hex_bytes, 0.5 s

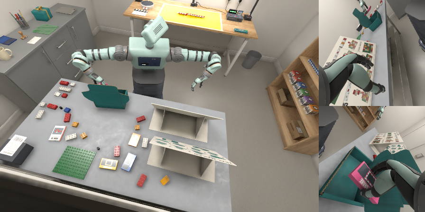R -363 785 690, -5 99 -13, 93 1 -36, 50, tips 13 8 105, 18 70 105, 4 70 105. L 339 790 732, 6 99 -12, 89 1 46, 60, tips 13 -3 105, 17 -76 105, 4 -76 105. Base. Camera 1741, 6 82 57, 100 -7 0

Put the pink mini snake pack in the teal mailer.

7FC7D780A7F98008029048008008008008008008008008008167E17EA7FA7FA80141F8008008008008008008008008007F980A7FE
